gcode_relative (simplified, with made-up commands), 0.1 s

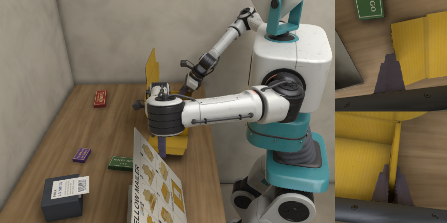R 494 -255 27, 57 10 -82, 18 -98 0, 9. L 419 151 49, -1 2 -100, 18 -98 -2, 0. Base. Camera 110 992 804, 27 -80 -54, -95 -30 -3

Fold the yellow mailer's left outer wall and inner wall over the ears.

T1 G91 G1 X0.0 Y0.0 Z0.0 A0.0 B0.0 C0.0 S6.3
T2 G91 G1 X1.1 Y-4.2 Z9.8 A-0.8 B-0.2 C-0.4 S0.4
